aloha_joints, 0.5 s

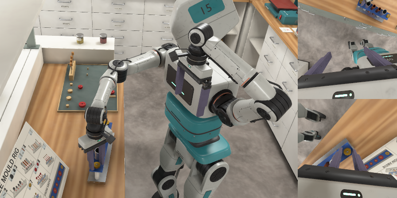R joints 93 -8 -95 46 -84 88 132, 544 56 105, 0 0 -100, 97 22 0, 38. L joints 161 46 -104 104 -32 114 -115, 252 215 455, 0 0 -100, 0 -100 0, 128. Torso joints 397. Base. Camera 870 970 1169, -41 -69 -60, -88 47 7
[2.815, 0.809, -1.822, 1.816, -0.554, 1.990, -2.015, 1.00, 1.618, -0.146, -1.663, 0.808, -1.467, 1.532, 2.295, 0.29, 0.397, 0.000, 0.000, 0.000]

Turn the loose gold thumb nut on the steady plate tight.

[2.815, 0.809, -1.822, 1.816, -0.554, 1.990, -2.015, 1.00, 1.610, -0.154, -1.643, 0.792, -1.489, 1.545, 1.133, 0.29, 0.397, 0.000, 0.000, 0.000]
